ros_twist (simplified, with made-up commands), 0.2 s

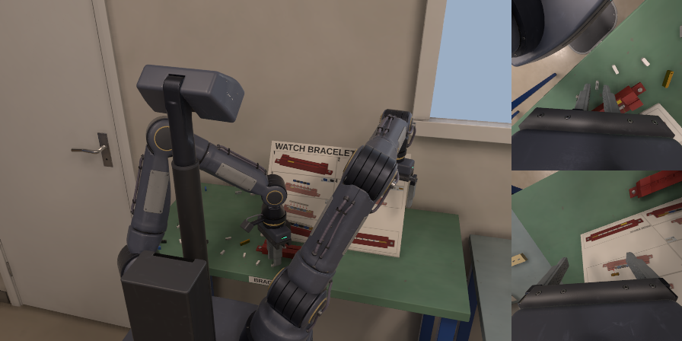R 440 -379 181, 0 0 -100, 26 97 0, 110. L 284 -89 29, 0 0 -100, 72 70 0, 23. Base. Camera -766 -379 887, 84 27 -47, 29 -96 -3

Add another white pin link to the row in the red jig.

right_twist: {linear: {x: 0.000, y: 0.000, z: 0.000}, angular: {x: 0.00, y: 0.00, z: 0.00}}
right_gripper: {position: 0.110}
left_twist: {linear: {x: -0.002, y: 0.002, z: -0.044}, angular: {x: 0.01, y: 0.01, z: 0.05}}
left_gripper: {position: 0.023}
cmd_vel: {linear: {x: 0.000, y: 0.000}, angular: {z: 0.00}}
